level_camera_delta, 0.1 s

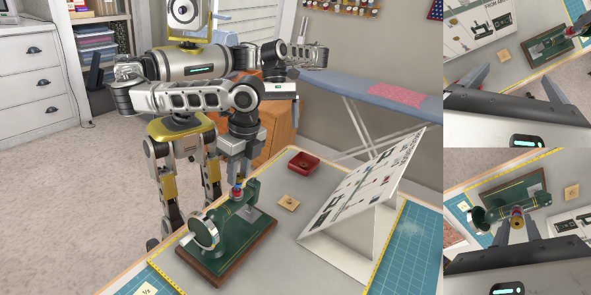R 63 420 523, 0 100 1, 73 0 68, 31. L 180 386 724, 9 88 -47, -98 0 -20, 110. Base. Camera 1519, 3 55 84, 100 -6 0

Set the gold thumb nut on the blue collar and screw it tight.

R500500500500500500486 L500500500 B500500500
